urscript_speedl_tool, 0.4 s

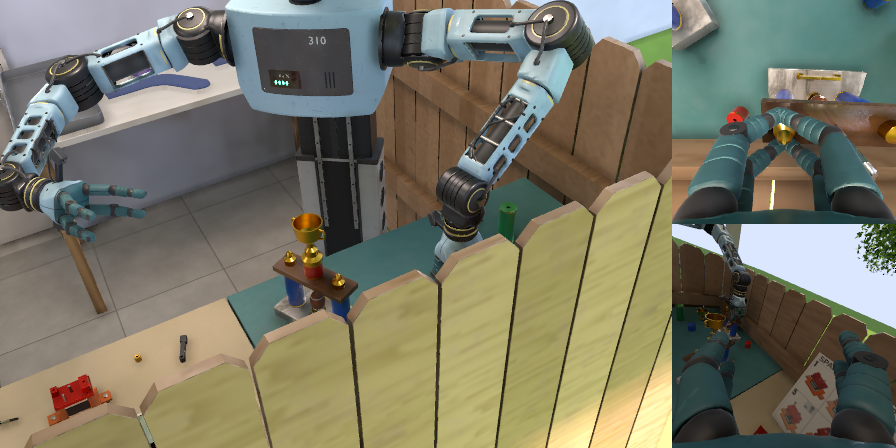R -422 647 875, 93 7 -37, -32 -35 -88, 112, tips 19 -66 131, 19 66 131, -19 66 131, -19 -66 131. L 160 880 895, 0 100 0, 89 0 46, 0, tips 19 0 128, 19 -5 131, -19 -4 130, -19 4 131. Base. Camera 1035, -5 62 78, 100 8 0

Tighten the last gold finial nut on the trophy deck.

speedl(in_tool([0.000, 0.000, -0.002, 0.00, 0.00, 0.00]), a=5) # right
rq_move(0) # right
set_thumb([0.000, 0.000, 0.000]) # right
set_index([0.000, 0.000, 0.000]) # right
set_middle([0.000, 0.000, 0.000]) # right
set_ring([0.000, 0.000, 0.000]) # right
speedl(in_tool([-0.001, -0.001, 0.001, 0.00, 0.01, 1.95]), a=5) # left
rq_move(255) # left
set_thumb([-0.001, 0.003, 0.005]) # left
set_index([0.000, 0.000, 0.000]) # left
set_middle([0.000, 0.000, 0.000]) # left
set_ring([0.000, -0.001, -0.002]) # left
set_base([0.000, 0.000, 0.000])
